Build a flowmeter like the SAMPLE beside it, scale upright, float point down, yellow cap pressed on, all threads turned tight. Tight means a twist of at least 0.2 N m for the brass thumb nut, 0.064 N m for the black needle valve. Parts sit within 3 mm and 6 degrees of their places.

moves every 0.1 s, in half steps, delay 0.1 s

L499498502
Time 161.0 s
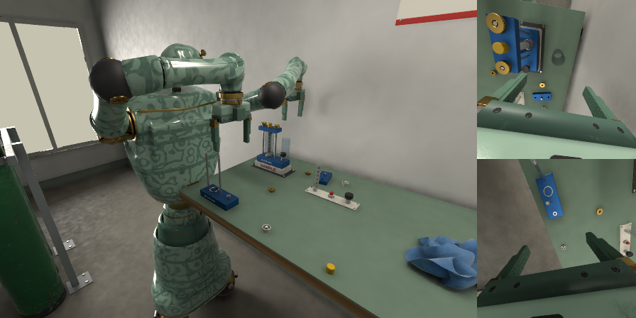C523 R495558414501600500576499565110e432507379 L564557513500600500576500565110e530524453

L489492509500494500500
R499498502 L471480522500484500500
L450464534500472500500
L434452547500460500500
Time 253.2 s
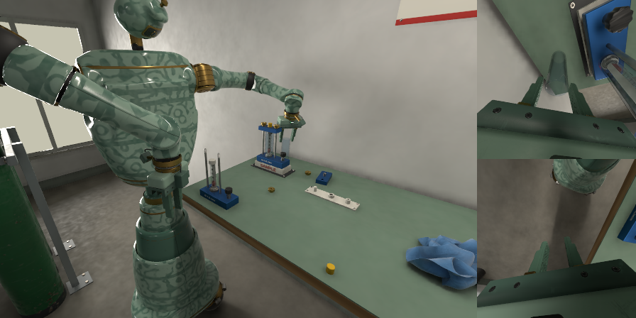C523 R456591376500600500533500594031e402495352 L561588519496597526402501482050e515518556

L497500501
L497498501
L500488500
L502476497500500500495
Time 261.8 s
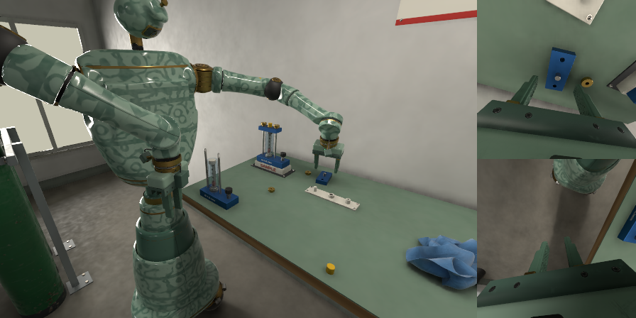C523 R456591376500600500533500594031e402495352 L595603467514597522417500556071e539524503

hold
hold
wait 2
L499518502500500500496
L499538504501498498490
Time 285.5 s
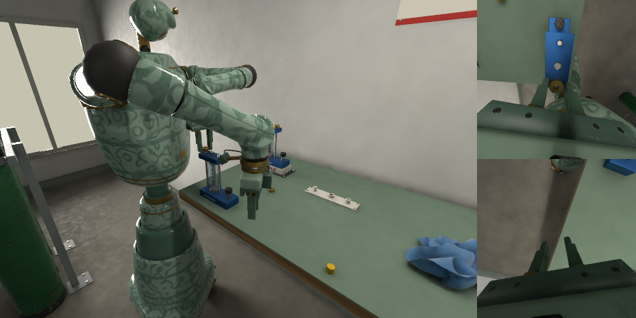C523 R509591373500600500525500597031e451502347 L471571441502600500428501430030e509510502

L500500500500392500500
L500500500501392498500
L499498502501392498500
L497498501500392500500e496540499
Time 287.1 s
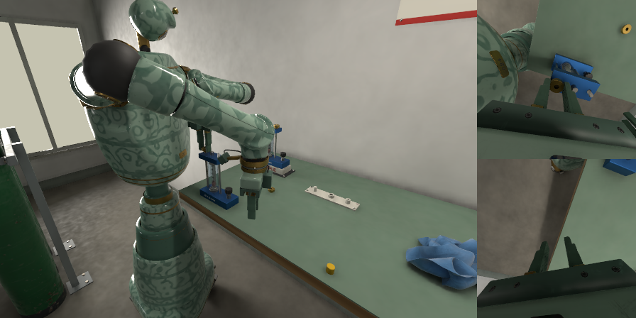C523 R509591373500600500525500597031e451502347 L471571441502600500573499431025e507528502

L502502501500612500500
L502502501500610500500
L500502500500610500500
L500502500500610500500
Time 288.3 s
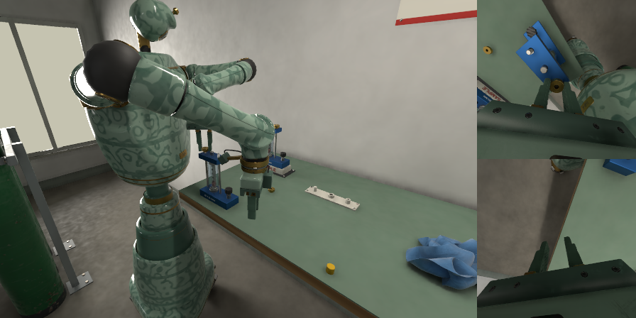C523 R509591373500600500525500597031e451502347 L471571441502600500401502513024e508504501

L498502499499610502500
L498502499499610502500
L496502499499610502500
L496502499500610500500
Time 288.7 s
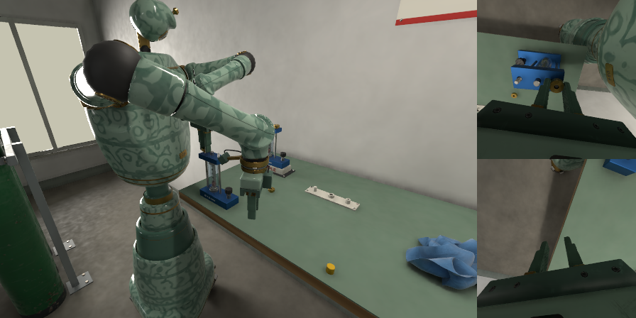C523 R509591373500600500525500597031e451502347 L471571441502600500444501583024e507498501

L496502499500602500500
L497502501499562502500
L496502502499522502500
hold
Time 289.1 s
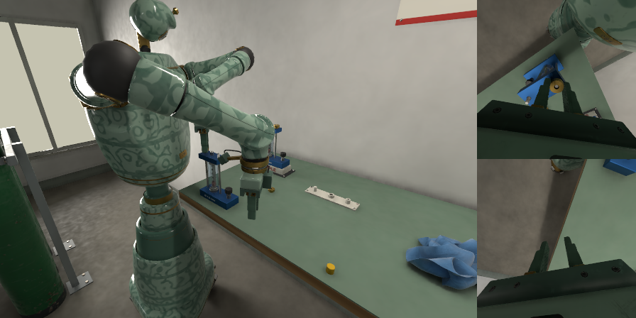C523 R509591373500600500525500597031e451502347 L471571441502600500499500600024e506493500

L496502499502500501500
hold
hold
L497502501500454500510e508518503
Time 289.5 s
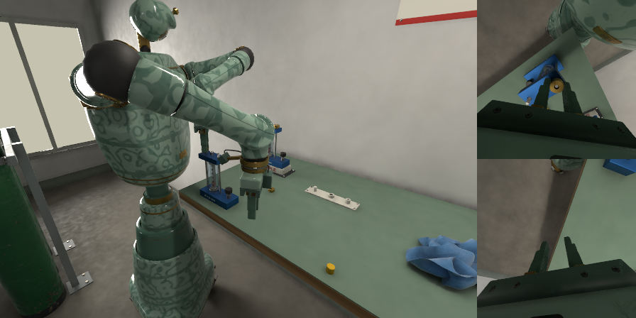C523 R509591373500600500525500597031e451502347 L471571441502600500500500600024e506493500

L497500501500406500506
L497500501500390500500
L500500500500390500500
L500498500500392500500
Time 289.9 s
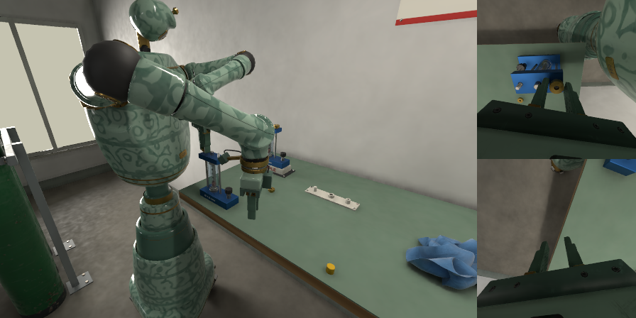C523 R509591373500600500525500597031e451502347 L471571441502600500438501579030e507497500

L500498500500392500500
L497500501500392500500
L499500502501392498500e505530503
L500500500501390498500
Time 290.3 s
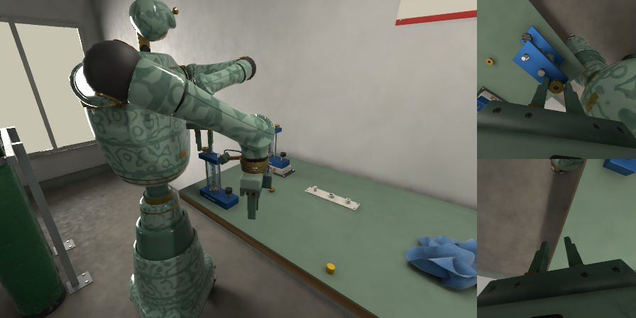C523 R509591373500600500525500597031e451502347 L471571441502600500400502507030e508502501

L500500500498390499500
L500500500498392499500
L500498500501392498500
L497500501501392498500e501538498
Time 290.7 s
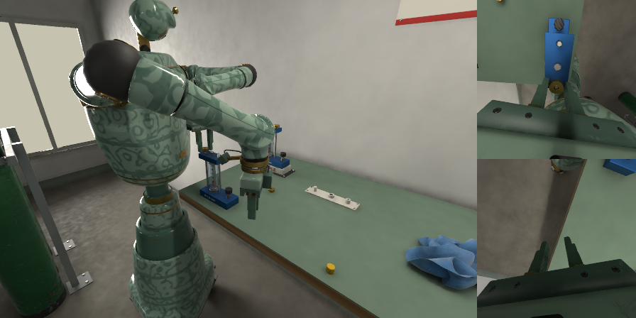C523 R509591373500600500525500597031e451502347 L471571441502600500428501430030e509509502

L497500501500392500500
L500498500500392500500
L500498500500392500500
L498500499500392500500
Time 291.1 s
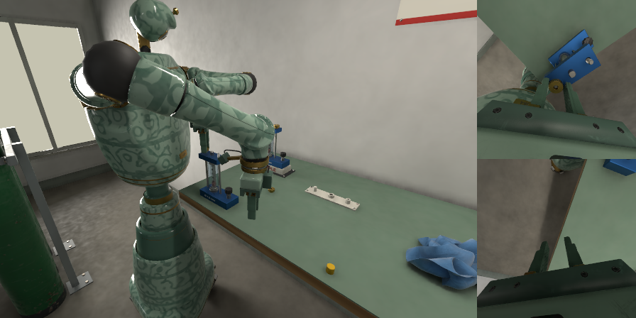C523 R509591373500600500525500597031e451502347 L471571441502600500503500400030e509517502

L500500500501392498500
L500500500501392498500
L500500500500392500500e491542499
L499500502500392500500
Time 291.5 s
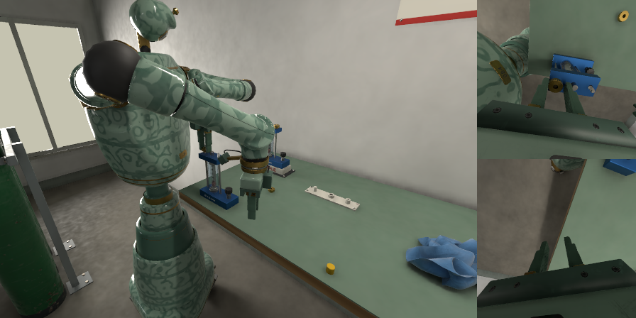C523 R509591373500600500525500597031e451502347 L471571441502600500576499435030e508525502

L499500502500398500500
L498500499500438500500
L500500500500488500488
L499500502500544500500
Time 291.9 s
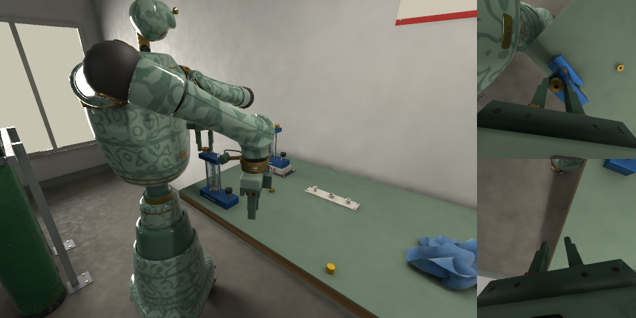C523 R509591373500600500525500597031e451502347 L471571441501600500599499489029e506532502

L500500500500588500500
L500500500500606500500
L500502500498610499500
L501502498500610500490
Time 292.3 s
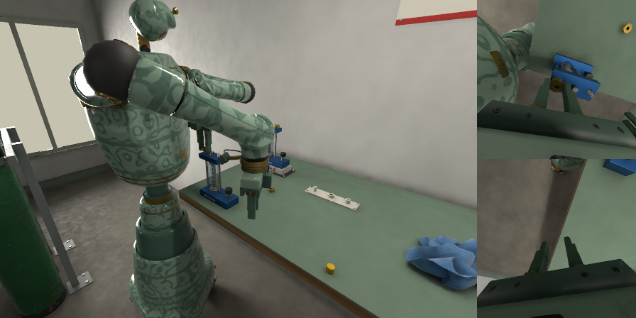C523 R509591373500600500525500597031e451502347 L471571441501600500572499431025e508526502

L503502499500610500500e504464498
L503502499498610499500
L502502497498610499500
L502502497498610499500
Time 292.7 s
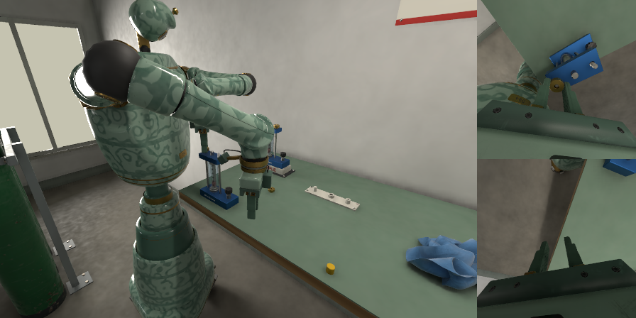C523 R509591373500600500525500597031e451502347 L470571442501600501497501400025e509518502

L502502497498610499500
L503502495498610499500
L502502494499610502500e500474500
L502502494499610502500
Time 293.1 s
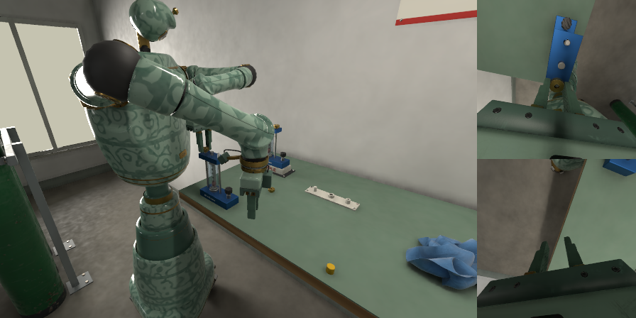C523 R509591373500600500525500597031e451502347 L471571442502600501424502435025e509510502

L503502495497610501500
L502502497497610501500
L501502496497610501500
L501502496499610502500
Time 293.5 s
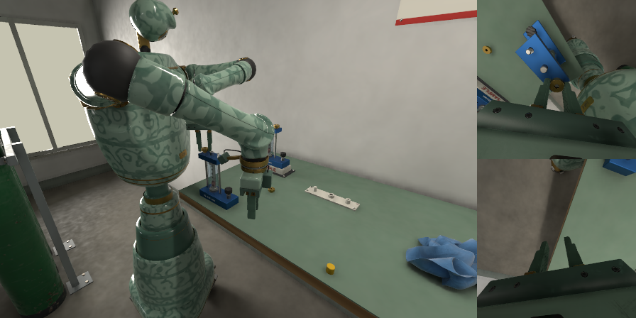C523 R509591373500600500525500597031e451502347 L471571442502600501401502514025e508503501

L499502497499610502500
L499502497499610502500
L499502497499610502500
L498502499499610502500
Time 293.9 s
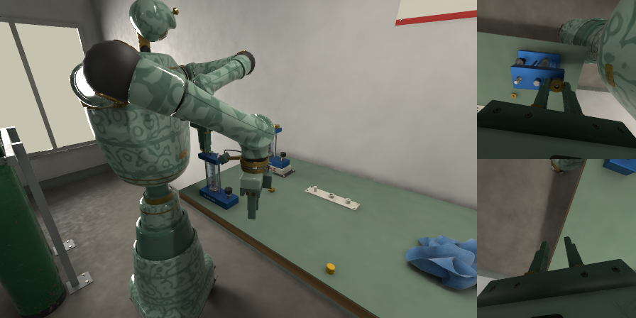C523 R509591373500600500525500597031e451502347 L471571441502600500444501583025e507497500

L498502499499602502500
L496502499500564500500
L496502499500522500500
hold
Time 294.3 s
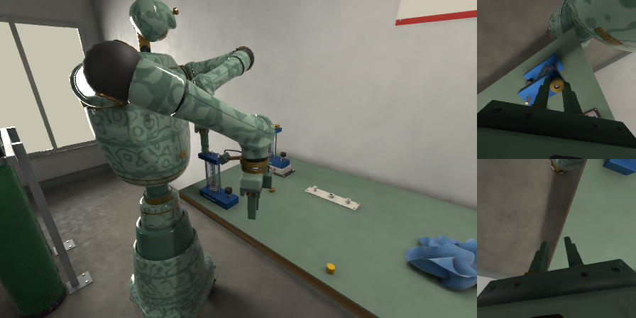C523 R509591373500600500525500597031e451502347 L471571441502600500499500600025e506493499

hold
L497500501500454500510
Re500502500 L496500499500408500506e508526503
L496500499500392500500
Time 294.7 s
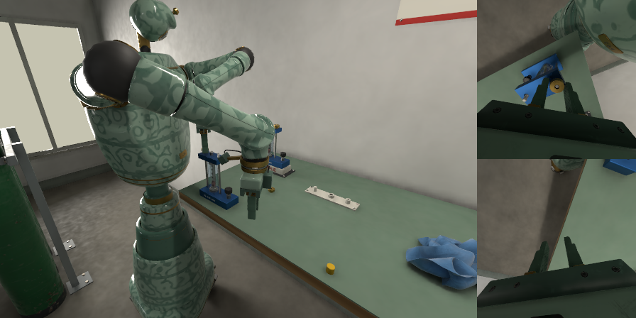C523 R509591373500600500525500597031e451502347 L471571441502600500476500597035e506494499

L500500500500390500500
L500500500498392499500
L499498502499392497500
L499498502501392498500
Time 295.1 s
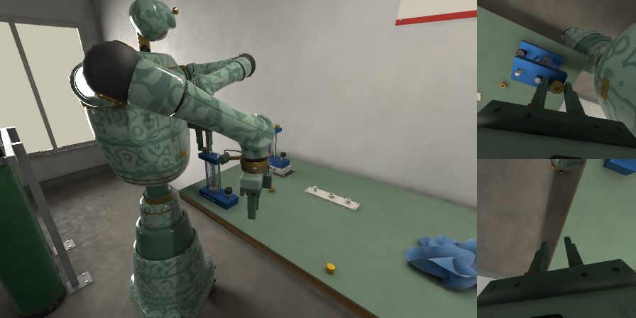C523 R509591373500600500525500597031e451502347 L471571441502600500412502547031e507500500

L500500500500392500500
L500500500500390500500e505536503
L499500502500390500500
L499500502500392500500
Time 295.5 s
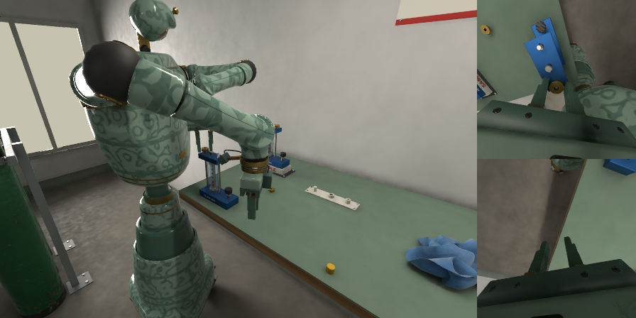C523 R509591373500600500525500597031e451502347 L471571441502600500406502466031e508506501

L498498499501392498500
L498500499501392498500
L500500500501392498500
L499500502500392500500e499540502
